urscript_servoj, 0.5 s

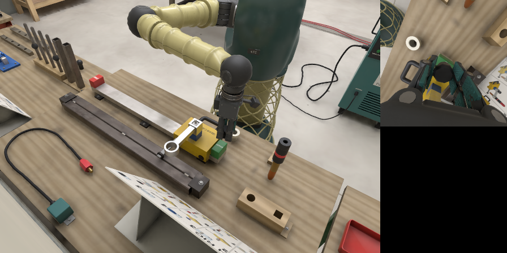R joints 103 24 87 89 101 92 -27, 793 12 1002, 1 0 -100, 100 1 1, 38. Torso joints 555. Base. Camera 1385 93 1611, -66 -24 -71, -35 94 1
servoj([1.7911, 0.4270, 1.5118, 1.5452, 1.7607, 1.6019, -0.4661])
rq_move(167)
set_torso([0.555])
set_base([0.000, 0.000, 0.0000])

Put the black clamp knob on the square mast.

servoj([1.8399, 0.5602, 1.5502, 1.5741, 1.7925, 1.6945, -0.7510])
rq_move(193)
set_base([0.000, 0.000, 0.0001])
